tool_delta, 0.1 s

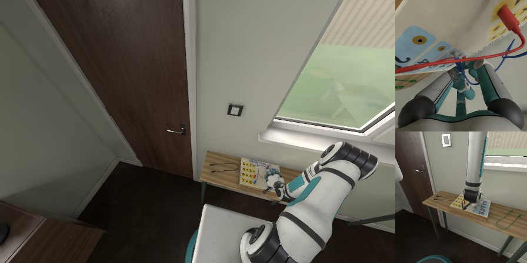R 534 938 415, 18 64 74, 15 -76 63, 35, tips 0 28 100, 12 -3 145, 15 20 147, -14 19 147, -11 -2 145. Base. Camera 1016, 0 74 67, 100 0 0

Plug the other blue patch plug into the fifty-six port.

R501503496500500500501t500500500i487502492m501500499r500500500l513502492
